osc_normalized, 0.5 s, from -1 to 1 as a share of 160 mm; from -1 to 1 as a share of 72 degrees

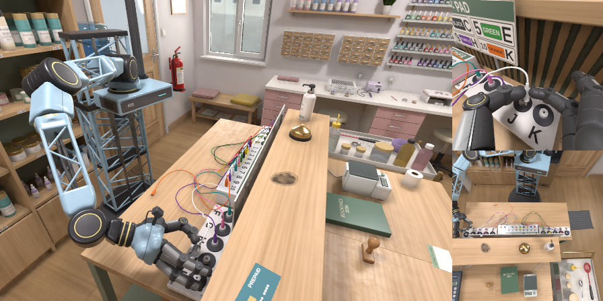R 886 -402 109, 70 63 -35, 67 -75 -1, 4, tips 0 -15 158, 30 94 176, 0 12 160, -30 95 176. Camera 1168 -727 682, -46 72 -52, 83 56 4

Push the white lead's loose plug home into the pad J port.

[0.073, 0.120, -0.112, 0.015, -0.019, -0.043, 1.00, 0.000, 0.000, 0.000, 0.000, 0.000, 0.000, 0.000, 0.000, 0.000, 0.000, 0.000, 0.000]
